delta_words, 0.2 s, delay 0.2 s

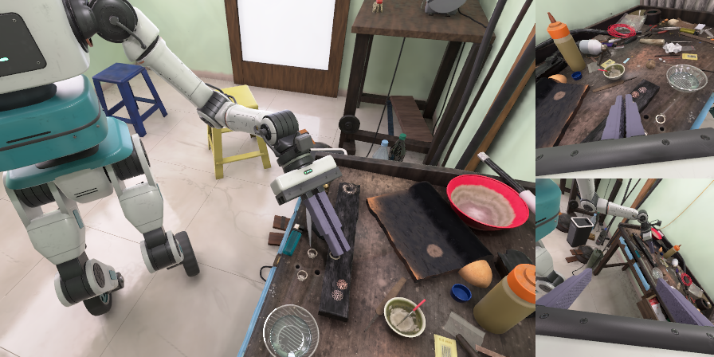R -478 290 292, 82 50 28, 52 -42 -74, 128. L 117 490 320, 41 56 -72, -87 -1 -50, 5. Camera 553, -2 69 72, 100 4 0

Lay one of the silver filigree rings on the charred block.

R right 0 L right 5 down 4 away 2 tipaway 0 open 1
